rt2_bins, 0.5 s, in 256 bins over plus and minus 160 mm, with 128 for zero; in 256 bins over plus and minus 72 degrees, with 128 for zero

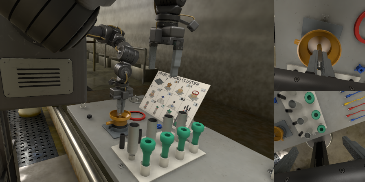R 373 -103 380, 0 0 -100, 0 -100 0, 110. L 377 227 103, 0 1 -100, 99 13 0, 10. Base. Camera 63 -543 460, 44 85 -29, 89 -44 7

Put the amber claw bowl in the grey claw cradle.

0 128 128 128 128 128 128 0 128 128 106 128 128 128 254 128 128 128
